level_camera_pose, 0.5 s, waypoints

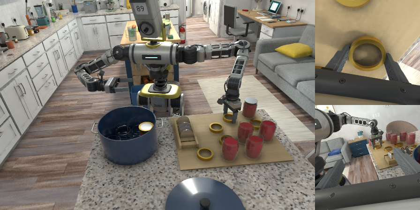R -198 535 1096, 100 0 -8, -8 -1 -100, 104. L 355 725 998, 0 100 0, -30 0 95, 72. Base. Camera 1664, -3 53 85, 100 7 0
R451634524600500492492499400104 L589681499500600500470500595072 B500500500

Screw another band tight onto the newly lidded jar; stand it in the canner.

L590661500500600499460501591062
